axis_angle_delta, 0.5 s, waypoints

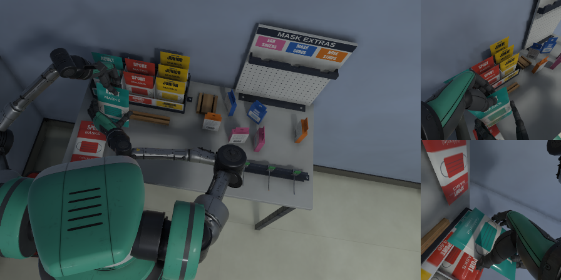R 474 105 966, 93 -8 -35, 6 100 -6, 96, tips 15 -13 122, 21 108 123, 4 108 124, -12 106 121, -28 102 103. L 509 92 1051, -24 -37 -90, -96 21 17, 0, tips 15 -38 125, 21 -54 126, 4 -52 126, -13 -51 122, -28 -53 109. Base. Camera -65 -170 2043, 41 -7 -91, 12 -98 13

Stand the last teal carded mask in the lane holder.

right position: -0.5 0.1 0.4; rotation: -0.73 0.67 -0.13 0.3; thumb: 0.0 -0.3 -0.1; index: 0.0 0.2 -0.1; middle: 0.0 0.3 -0.2; ring: 0.0 0.3 -0.1; little: 0.0 0.3 -0.2
left position: 0.6 -0.1 0.6; rotation: 0.95 -0.32 -0.04 0.5; thumb: 0.2 -2.3 -1.0; index: -0.1 1.1 -0.6; middle: 0.1 0.5 -0.4; ring: 0.1 0.5 -0.2; little: 0.0 0.1 0.0
base: 0.0 0.1 0.0
